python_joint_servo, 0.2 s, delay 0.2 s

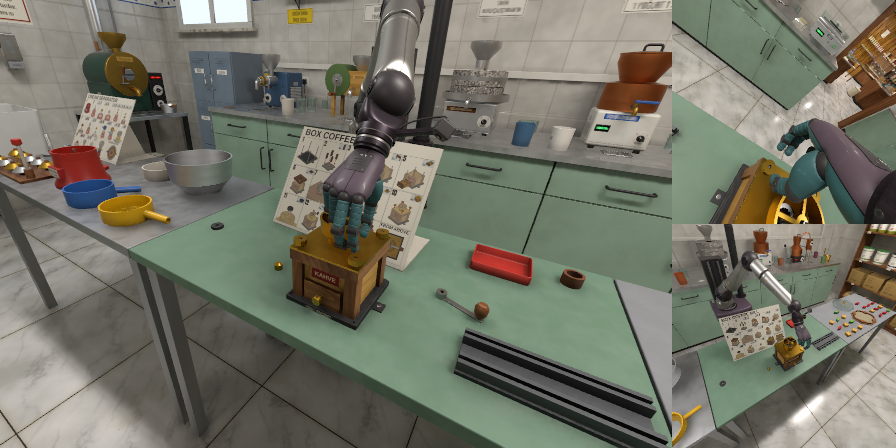R joints -36 46 -14 73 -14 30 40, 668 274 178, 0 0 -100, 100 -1 0, 36, tips 15 22 124, 24 72 125, 6 73 125, -10 40 66, -22 39 59. Torso joints 667. Base. Camera 1068 461 419, -78 -44 -45, -51 86 4
arm.servo_j([-0.632, 0.797, -0.252, 1.274, -0.246, 0.528, 0.698])
arm.gripper.move(0.036)
arm.move_thumb(0.015, 0.022, 0.124)
arm.move_index(0.024, 0.072, 0.125)
arm.move_middle(0.006, 0.073, 0.125)
arm.move_ring(-0.010, 0.040, 0.066)
arm.move_little(-0.022, 0.039, 0.059)
torso.move(0.667)
base.move(0.000, 0.000, 0.000)

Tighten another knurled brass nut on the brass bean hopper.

arm.servo_j([-0.664, 0.827, -0.288, 1.274, -0.253, 0.521, 0.758])
arm.gripper.move(0.035)
arm.move_index(0.024, 0.072, 0.126)
arm.move_middle(0.006, 0.072, 0.125)
arm.move_ring(-0.010, 0.040, 0.067)
arm.move_little(-0.021, 0.039, 0.059)
